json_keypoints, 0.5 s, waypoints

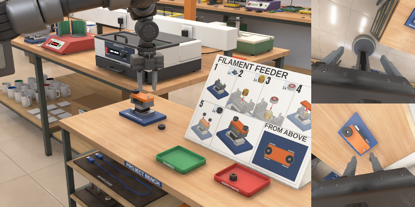R 556 -308 132, 0 0 -100, 85 -53 0, 40. L 373 104 333, 0 0 -100, 0 -100 0, 110. Base. Camera -421 -1260 596, 68 64 -36, 68 -73 -1
{"right": {"points": [556.2, -308.5, 251.8, 530.7, -292.2, 131.9, 581.3, -323.9, 131.7]}, "left": {"points": [373.2, 103.7, 453.5, 373.2, 38.7, 333.5, 373.1, 168.7, 333.5]}, "base": [0.0, 0.0, 0.000]}

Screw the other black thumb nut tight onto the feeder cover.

{"right": {"points": [537.7, -391.1, 221.1, 512.1, -406.5, 101.1, 563.1, -375.5, 101.2]}, "left": {"points": [373.0, 104.6, 452.9, 373.1, 39.5, 333.0, 372.9, 169.5, 332.9]}}
